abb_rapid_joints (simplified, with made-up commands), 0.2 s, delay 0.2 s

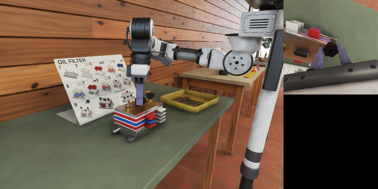R joints -4 93 -75 115 99 -102 -92, 452 380 156, 0 1 -100, -52 85 0, 35. Torso joints 591. Base. Camera 96 832 346, 59 -76 -29, -79 -62 2
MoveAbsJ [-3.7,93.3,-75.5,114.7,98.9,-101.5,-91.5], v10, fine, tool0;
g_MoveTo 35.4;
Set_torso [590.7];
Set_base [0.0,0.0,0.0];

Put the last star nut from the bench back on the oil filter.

MoveAbsJ [2.0,96.3,-76.1,109.0,100.6,-101.0,-150.9], v200, fine, tool0;
g_MoveTo 25.1;
Set_torso [589.1];
